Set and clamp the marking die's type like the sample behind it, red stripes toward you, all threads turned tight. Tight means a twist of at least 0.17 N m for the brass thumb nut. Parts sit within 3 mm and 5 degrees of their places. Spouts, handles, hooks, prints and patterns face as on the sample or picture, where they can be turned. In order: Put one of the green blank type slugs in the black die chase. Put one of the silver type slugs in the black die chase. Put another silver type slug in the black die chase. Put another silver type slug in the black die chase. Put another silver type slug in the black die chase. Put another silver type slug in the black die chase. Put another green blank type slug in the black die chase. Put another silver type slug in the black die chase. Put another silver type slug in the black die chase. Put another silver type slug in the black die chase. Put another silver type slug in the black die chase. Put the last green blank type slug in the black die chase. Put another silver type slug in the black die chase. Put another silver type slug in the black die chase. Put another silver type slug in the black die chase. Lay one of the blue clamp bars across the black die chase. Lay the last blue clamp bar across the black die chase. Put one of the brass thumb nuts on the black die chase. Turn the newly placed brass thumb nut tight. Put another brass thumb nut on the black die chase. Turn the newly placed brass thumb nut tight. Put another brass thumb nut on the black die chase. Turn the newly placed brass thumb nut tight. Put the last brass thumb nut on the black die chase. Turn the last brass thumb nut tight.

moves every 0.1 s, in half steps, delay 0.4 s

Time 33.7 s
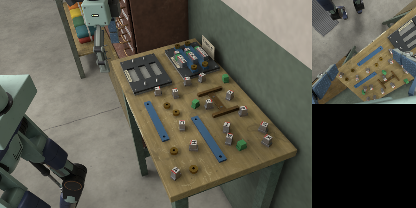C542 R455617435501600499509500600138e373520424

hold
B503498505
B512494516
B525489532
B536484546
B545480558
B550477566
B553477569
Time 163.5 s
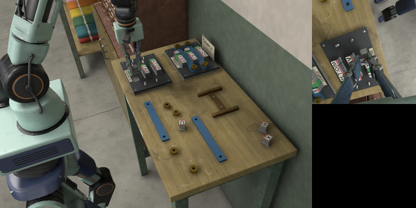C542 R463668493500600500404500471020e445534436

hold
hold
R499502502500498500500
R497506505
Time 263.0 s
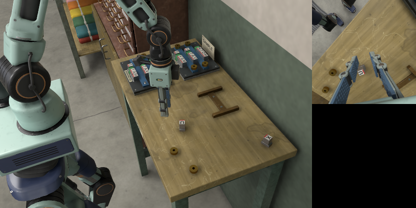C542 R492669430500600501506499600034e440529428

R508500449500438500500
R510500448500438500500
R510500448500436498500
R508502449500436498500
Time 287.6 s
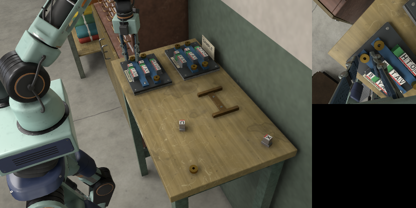C542 R458675523500600500599500485034e459554452

R500502500500524500500
R500502500500556500500e476488512
R496502501500588500500
R496500501498604500500
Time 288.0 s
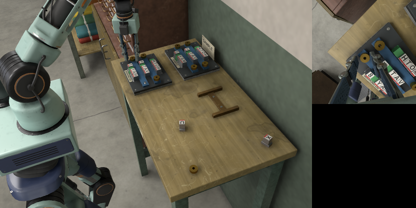C542 R458675523500600500599500483033e458554452

R496500501498608500500
R496500501498606500500
R498500500498606499500
R498500499498606499500
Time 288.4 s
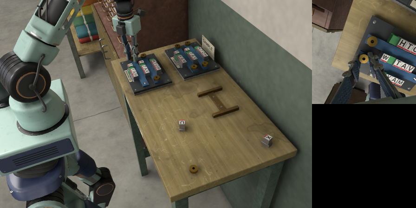C542 R458676523500600500580500440023e454552454

R498500499498608500500
R498500499498608500500
R500502498498604500500
R499502496496604501500
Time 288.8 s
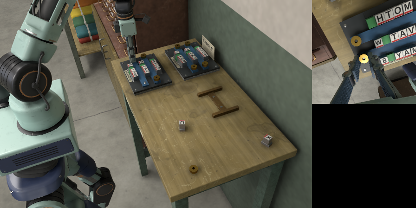C542 R458676523500600501513501401023e448549457

R499502496496608501500
R499502496496606501500
R499500496496606501500
R499500494496606501500e462500520
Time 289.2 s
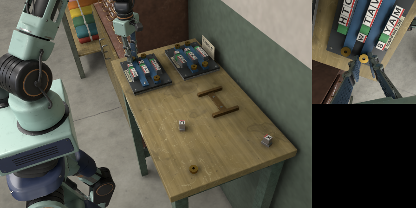C542 R458676523500600501437501422023e441547460

R497500495498606500500
R497500495498608500500
R497500495498610500500
R498502499498608500500
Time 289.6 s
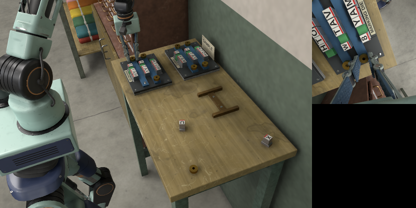C542 R458676523500600501400500491023e434546463

R500502500498608500500
R500502500499610502500
R502500500500608500500
R502500500500610498500
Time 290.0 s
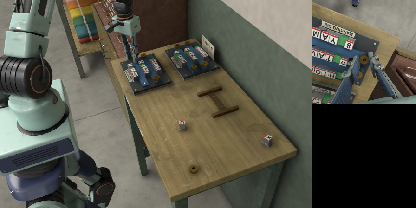C542 R458676523501600500430500571025e424546468

R501500498498610500500
R501500498498608500500e462514520
R501500498500606498500
R500500498500608498500
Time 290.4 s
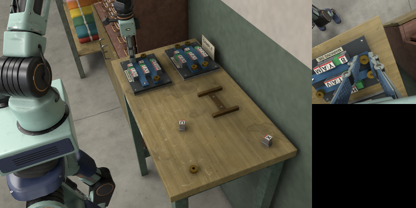C542 R458676523500600500493500600025e419547470

R500500498498608500500
R500500498498608500500
R500500500500602500500
R500500500500596500500
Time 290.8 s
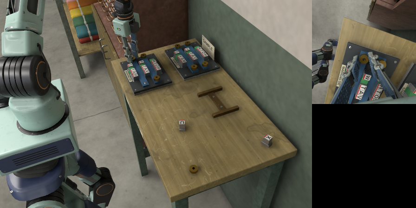C542 R458676523500600501567499574025e411549474

R500500498498584500500
R500500500500564500500
R500500500500544498500
R502500500500528500500
